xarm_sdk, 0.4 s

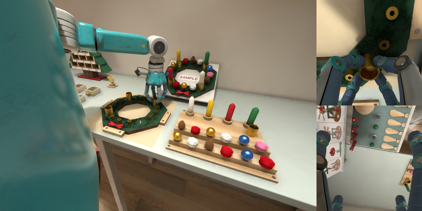R 521 -255 407, 0 0 -100, 0 100 0, 126, tips 0 -73 123, 72 0 123, 0 72 123, -72 0 123. L 404 516 35, -1 0 -100, 24 97 0, 22, tips 0 17 123, 17 0 123, 0 -18 123, -18 0 123. Base. Head 57 31. Camera 126 75 314, 47 72 -51, 83 -55 0
right.set_servo_cartesian([520.6, -255.2, 406.6, 180.0, 0.0, -180.0])
right.set_gripper_position(850)
right.move_thumb(0.0, -72.6, 123.2)
right.move_index(72.4, 0.0, 123.3)
right.move_middle(0.0, 72.4, 123.3)
right.move_ring(-72.4, 0.0, 123.3)
left.set_servo_cartesian([404.0, 515.6, 35.1, 179.9, -0.5, 166.2])
left.set_gripper_position(146)
left.move_thumb(0.0, 16.9, 122.9)
left.move_index(17.3, 0.0, 122.9)
left.move_middle(0.0, -18.2, 123.2)
left.move_ring(-17.9, 0.0, 122.8)
base.move(0.0, 0.0, 0.0)
head.move(56.6, 30.9)

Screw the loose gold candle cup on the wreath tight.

right.set_servo_cartesian([520.5, -255.3, 406.6, 180.0, 0.0, -180.0])
right.move_thumb(0.0, -72.5, 123.2)
right.move_index(72.3, 0.0, 123.3)
right.move_middle(0.0, 72.3, 123.3)
left.set_servo_cartesian([404.3, 515.3, 35.7, 180.5, -0.7, 143.7])
left.set_gripper_position(47)
left.move_thumb(0.0, 4.1, 116.8)
left.move_index(-0.6, 0.0, 113.8)
left.move_middle(0.0, 0.7, 113.3)
left.move_ring(-0.9, 0.0, 114.0)
